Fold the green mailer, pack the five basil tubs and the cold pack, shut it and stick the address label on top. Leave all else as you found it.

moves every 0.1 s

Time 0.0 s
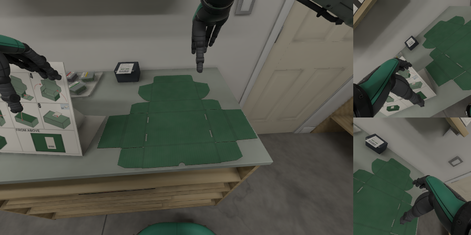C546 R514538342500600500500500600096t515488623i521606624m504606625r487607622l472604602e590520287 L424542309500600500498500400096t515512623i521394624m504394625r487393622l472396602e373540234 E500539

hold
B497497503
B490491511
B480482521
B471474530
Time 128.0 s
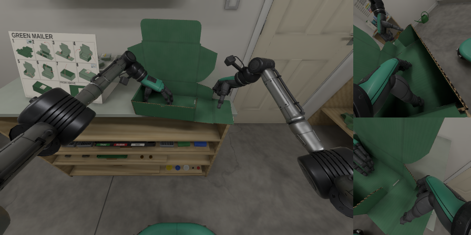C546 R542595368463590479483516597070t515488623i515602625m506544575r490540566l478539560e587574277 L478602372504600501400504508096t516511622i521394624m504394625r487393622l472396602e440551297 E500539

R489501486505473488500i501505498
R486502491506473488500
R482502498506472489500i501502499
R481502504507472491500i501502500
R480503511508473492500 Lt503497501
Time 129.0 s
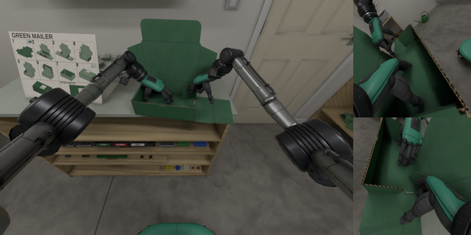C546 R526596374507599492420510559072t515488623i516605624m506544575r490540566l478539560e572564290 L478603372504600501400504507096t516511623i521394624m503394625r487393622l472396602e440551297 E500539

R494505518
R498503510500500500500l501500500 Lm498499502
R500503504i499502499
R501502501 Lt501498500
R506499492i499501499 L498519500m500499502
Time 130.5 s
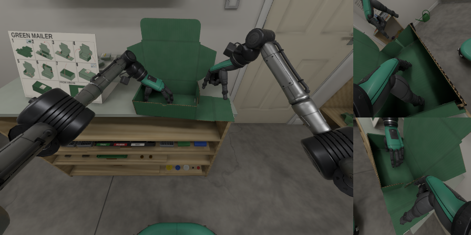C546 R537579362494598480442513580072t515488623i515605624m506544575r490540566l479539559e586565284 L478602373503600502400503506096t517510623i521394624m503392625r487393622l472396602e440551297 E500539

Lt497498500
hold
Lm502503502
hold
R500501502 Lt496498500
hold
Lm503504503
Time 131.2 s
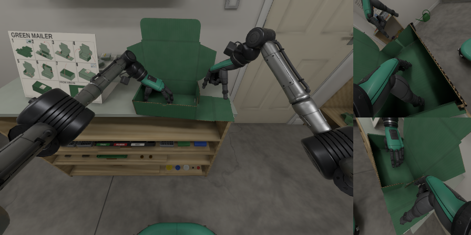C546 R537579361494598480442513580072t515488623i515605624m506544575r490540566l479539559e586565284 L478602373503600502400503505096t517510622i521394624m504392625r487393622l472396602e440551297 E500539

hold
Lt495498500
Ri501500500
Ri502501500m500500509r500500503l500500501 Lm503505503
Ri504501500m498512532r499499521l501497511
Ri505500500m498533546r497522548l499507535 Lt494497500
Rm498554539r496556551l495538547
Ri502500500m500547519r498560533l492561532 Lm502506502
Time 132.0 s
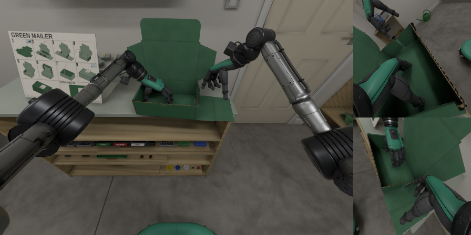C546 R537579361494598480442513580087t515488623i520605624m504574622r488559614l478546596e586565284 L478602373504600502400503505096t517510622i521394624m504392625r487393622l472396602e439551297 E500539

Rm500531504r500541508l494554509
Rm500514499r501520498l498529495 Lt493497500
Rr500510498l500511496
Rl500506497
Rm500501500 Lm503507503
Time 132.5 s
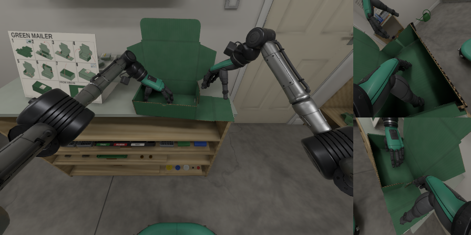C546 R537579361494598480442513580096t515488623i521606624m504606625r487606621l472602604e586565284 L478602373503600502400503505096t516510622i521394624m504393625r487393622l472396602e439551297 E500539

Lt493497500
hold
hold
Lt493497500
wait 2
R502502500503504500500t500503501i500496502m500497500r500496500l500498501 Lt492497500m502508503
R505501495508508500500t500505501i500493502m500498500r500492500l500495503
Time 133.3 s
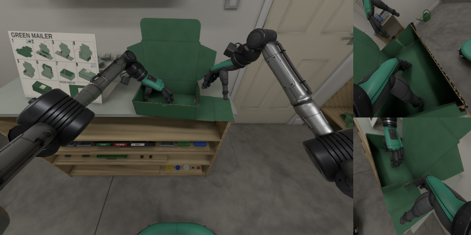C546 R538579361493598483445510583096t515489623i521604625m504605625r487604621l472603603e587566283 L478602373503600502400503505096t515510622i521394624m504393625r487393622l472396602e440551296 E500539

R509500490513513499500t500517504i500486503m500495501r500492500l500495503
R511498486517516499500t500502500i500494500m500495500r500497500l500499500 Lm502508504
R511498484519518500500t500504500i500498499m500490500r500494500l500497502
R510499484519518500500t500501499i500498499m500489500r500494500l500495502 Lt495496500
R509500484518517499500t500509499m500489500r500494500l500496502 Lt497497500
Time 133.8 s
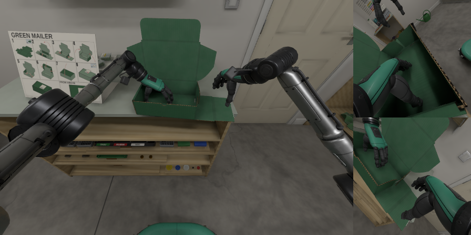C546 R543577353494598518473481594079t515499625i521594625m504593625r487594621l472596606e601574266 L478602373504600502400504505096t512510622i521394624m504393626r487393622l472396602e439551297 E500539

R510500485518517499500t500509500i500495500m500495500r500494500l500494503
R511504484519516500500t500503500i500495500m500495500r500494500l500494502 Lt498497501
R513511483520515500500t500503500 Lt499498501
R518524480522512500500t500505500m500499500
R521536479523508500500t501515499i500495500m500497499 Lt500497500m502508502
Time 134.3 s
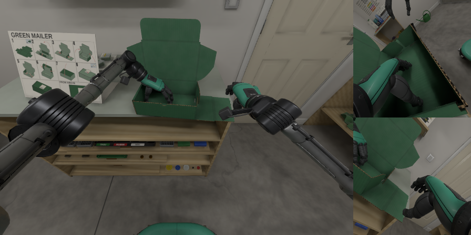C546 R552582344502584554497446584064t515508625i521588625m504587625r487587621l472589609e609581243 L478602373504600502400504505096t513510623i521394624m504394626r487393622l472396602e440551296 E500539

R519544482521505499500t500499500i501500500m500499500 Lt500497500
R515547489519503499500t500496500i500499500m500500501
R510549498516501499500i500501500m500501500 Lt501497501
R506549505513500499500
R504538514508500499500 Lt502497501
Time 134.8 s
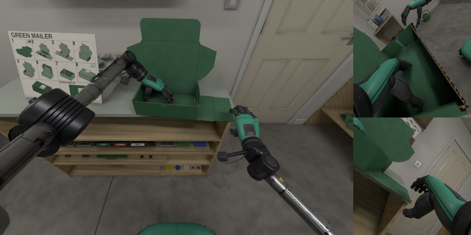C546 R557604341504564577500423564064t515507625i521587625m504586625r487587621l472589609e600591215 L478602373504600502400504505096t513511622i521394624m504394625r487393622l472396602e440551297 E500539

R503523522504500499500e479515506
R502504526499501500500e500503523 Lt503497501
R501490524494501500500
R498476516492502500500 Lt503497501
R493466509494504500500 Lt504497501
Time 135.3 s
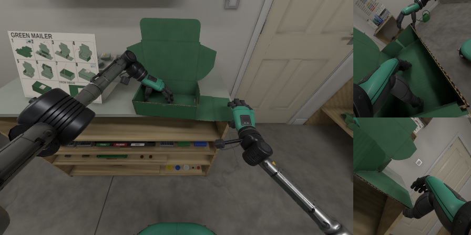C546 R557600350506568573501426568065t515507625i521587625m504586625r487587621l472589609e599592225 L478602373504600502400504506096t514511622i521394624m504394625r487393622l472396602e440551296 E500539

R488461505498506500500
R485460504502507500500e490506521
R483460503503508500500t500501500e483509523 Lt505497501
R481461504503509499500t501502500e476511527
R477466506499512500500 Lm502507503
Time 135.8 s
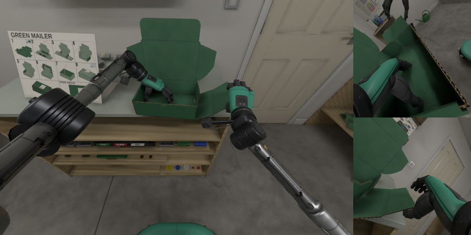C546 R549579351517565574510424565066t514505624i521587625m504586625r487587621l472589609e594595237 L478602373504600502400504506096t514511622i521394624m504394625r487393622l472396602e440551296 E500539

R475472508495515502500
R476482510489516504500t501503500 Lt505498501
R480492512484514506500t502503500 Lt506498501
R486500512480508507500e463492539 Lm502506503
R492505511479503507500e483485534
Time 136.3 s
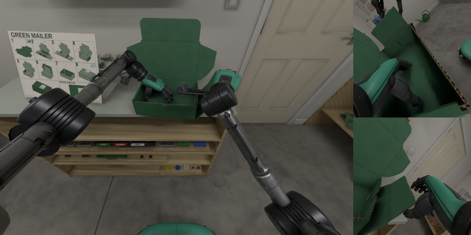C546 R540572354524583550530445578064t514507624i521587625m504586625r487587621l472589609e570597258 L478602373504600502400504506096t514511623i521394624m504394625r487393622l472396602e440551296 E500539

R497505507485501505500t503502500e496488522 Lt506497501
Lt506498501
Rt503502500 Lm502506503
Rt503501500
R500502504499499501500t503500500 Lt506498500
R500505506491497504500e498495508
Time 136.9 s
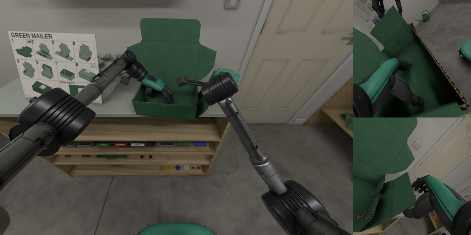C546 R539573354521588542532453583063t515508624i521587625m504586625r487587621l472589609e568594264 L478602373504600502400504506096t515511623i521394624m504394625r487393622l472396602e440551297 E500539

R500508509482495507500e500487519 Lt506498500
R499508510480492507500e501485521 Lt507498501
R498507509482488506500t502500501e500488515 Lt508498501
R497505507487482504500 Lt506497501
R496503505493477502500t499499501i501500500 Lt505497501
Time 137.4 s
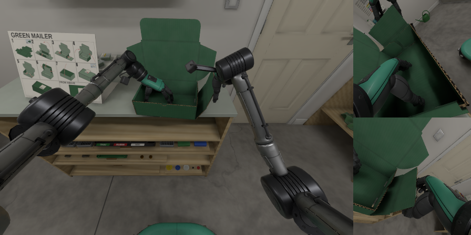C546 R538576356507598517517482597064t517508625i520587625m504586625r487587621l472589609e569588272 L478602373504600502400504506096t517511623i521394624m504394625r487393622l472396602e440551296 E500539

R496503504496475500500t498499500 Lt503498500
R496504504497474500500t498498499i501501500m500501500r500501500l501499501
R497503505498474500500
R498503505499473501500t499498500i500502500m500502501r500502500l501500500 Lt503497501
R498503506500473501500m500502500l500502499 Lt502498500
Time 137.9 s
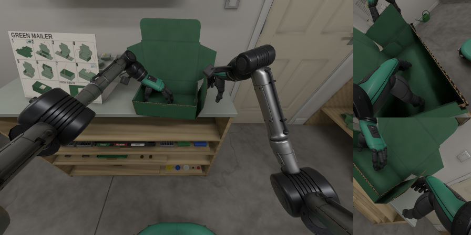C546 R536577357500599514471487595067t515505624i521588625m504587625r487588621l473588609e574587271 L478602373504600502400504506096t517511622i521394624m504393625r487393622l472396602e440551297 E500539

R499504506500474502500i500502500m500502500r500502500
R498505507501474502500t500499500i501503500m500502500r500502500l499503499
R497505508501474503500t500498500i501504500m500503500r500503500l500502500
R496506508501474503500t500497500i501504500
R496507509502474503500t500497500i501504500m500502500r500502500l500502499 Lm502506502
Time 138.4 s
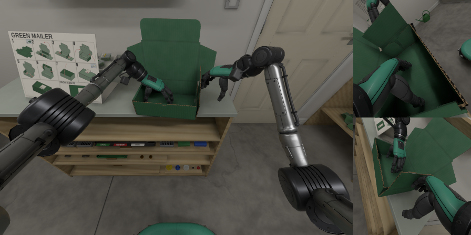C546 R534579360489599514431483570074t515503625i521592626m504591625r487592621l472592608e578584273 L478602373504600502400504506096t517511622i521394624m504393625r487393622l472396602e440551297 E500539

R493508510502474504500t500496500i501506500m500504500r500504500l500504498
R490510510501474504500m500503500
R485514509499474502500t500494500i501510499m500506500r500506500l500507497
R481519508498476500500t500497500m500503500r500503500l499506498 Lm502506503
R481523507496481494500t500493499i503513498m500507500r500507500l499509496 Lt501497501
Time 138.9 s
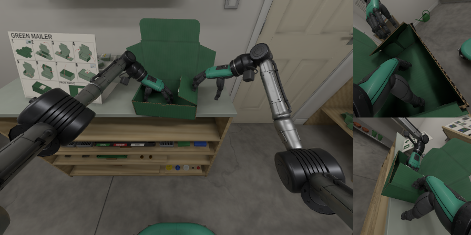C546 R528583364479597509408477533086t515496625i520598626m504597625r487598621l473595607e574577281 L478602373504600502400504506096t517511622i521394624m504394625r487393622l472396602e440551297 E500539

R484526507495487488500t500497500i503509498m500503500r500503500l499505498
R490527505495493482500t500493499i500504499m501509500r500506500l500506497
R496525503495497479500t500499500i499497501m501503500r500502500l500501499
R500522503494499477500t500496499i499499500m501506501r500505500l500503498e493483512
R501520503494500475500m500503501e492479513
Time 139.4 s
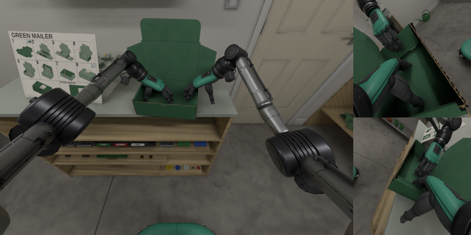C546 R525594364508600499402508521096t515490624i521605624m505607625r487605621l472602603e569569288 L478602373503600502400503506096t517511622i521394624m504393625r487393622l472396602e440551297 E500539

R501515503494500474500r501503501l500502499e490475514
R502511502494500475500e485474514
R503507503495500479500m500499500e483479511
R504510502496500483500m499497501r500498500 Lt501498500
R506513502496501489500m499494502 Lm503507503
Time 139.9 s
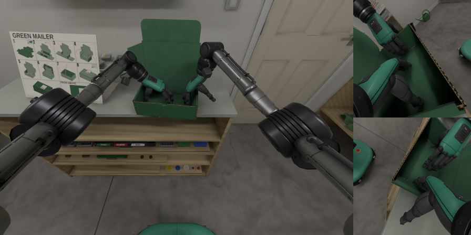C546 R526596365544590493412544519096t515488623i521607623m505612623r488609622l472604602e562557295 L479603373503600502400503505096t515510622i521394624m503393625r487393622l472396602e441551297 E500539

R507514502497501493500i499498501m499493503l500501500
Rm499492504r500498500 Lm504508503
Rm498491504r500497501 Lm504509503
Ri500497501m498490505 L498521498
Ri500497501m498489505
Ri500497501m498488505 Lt503499500m504509503
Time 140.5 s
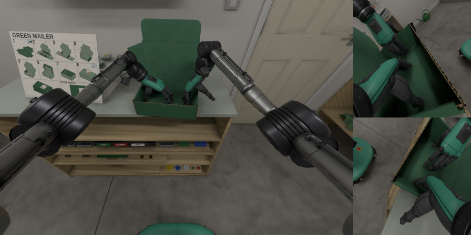C546 R525595365545589493413545518096t515488623i521606624m505611624r488607622l472603603e561557295 L479603373503600502400503505096t516510622i521394624m503392625r487393622l472396602e441551297 E500539

Ri500497500m498488504r499498500 Lm504510503
Ri499496501m498487504
R510514501 Lm504510503
R511512501i499495501
R512509501496502493500i500494502m499489503 Lm505510503
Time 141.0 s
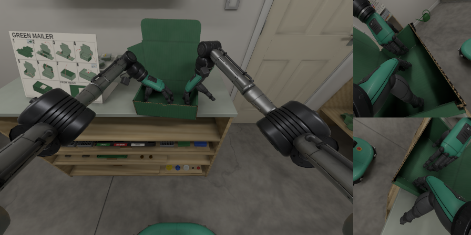C546 R526595365545589493413546518096t515488623i520604624m503608625r487606621l472603603e562557295 L479603373504600502400503505096t516510622i521394624m504393625r487393622l472396602e441551297 E500539

R513506502496502492500i500493502 Lm505511503
R515504501497501492500i500492502r500500501
R518504500i500490503m500487502r501499501 Lt502498501
R520505500i500488503
R520504501498502496500i500487503m500486502r501497501 Lm502512504
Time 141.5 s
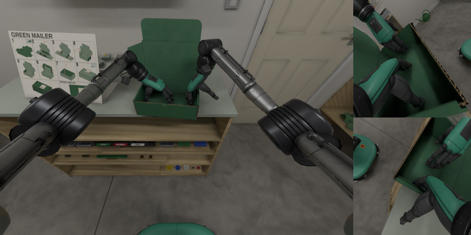C546 R529594364550586491415550517096t515488623i521606624m504609626r488608621l472603603e562556294 L479602373503600502400503505096t518510622i521394624m505392625r487393622l472396602e441551297 E500539

R518502501i500486503m500486501e510497500 Lt500498500m502512503
R515499501r500499500e511495500 L496521497
R515497501i499488503e511496500 Lt499499500m501514503
R515495501m499487501e509497499 Lm501516503
R514494502e508497499 Lm500518503
